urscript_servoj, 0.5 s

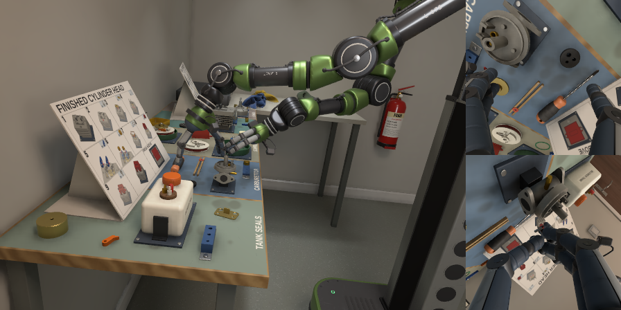R joints -30 12 72 -33 -44 -23, 656 89 104, 73 60 -34, -30 72 62, 0, tips 0 -7 145, 12 8 147, -12 4 146. L joints -9 43 38 -25 -56 -125, 740 141 90, -5 -12 -99, 81 57 -10, 125, tips 0 72 145, 12 -70 146, -12 -70 147. Torso joints 766. Base. Camera 607 1033 426, 4 -94 -34, -99 -7 9
servoj([-0.5268, 0.2071, 1.2549, -0.5816, -0.7703, -0.4051]) # right
rq_move(255) # right
set_thumb([0.000, -0.007, 0.145]) # right
set_index([0.012, 0.008, 0.147]) # right
set_middle([-0.012, 0.004, 0.146]) # right
servoj([-0.1548, 0.7533, 0.6650, -0.4385, -0.9726, -2.1808]) # left
rq_move(2) # left
set_thumb([0.000, 0.072, 0.145]) # left
set_index([0.012, -0.070, 0.146]) # left
set_middle([-0.012, -0.070, 0.147]) # left
set_torso([0.766])
set_base([0.000, 0.000, 0.0000])

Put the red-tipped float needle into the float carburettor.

servoj([-0.5570, 0.1760, 1.2898, -0.6363, -0.8094, -0.3187]) # right
set_thumb([0.000, -0.006, 0.145]) # right
set_index([0.012, 0.005, 0.145]) # right
set_middle([-0.012, 0.004, 0.145]) # right
servoj([-0.1664, 0.6919, 0.7766, -0.4209, -0.9983, -2.2314]) # left
rq_move(1) # left
set_thumb([0.000, 0.071, 0.145]) # left
set_index([0.012, -0.071, 0.146]) # left
set_base([0.000, 0.000, 0.0001])
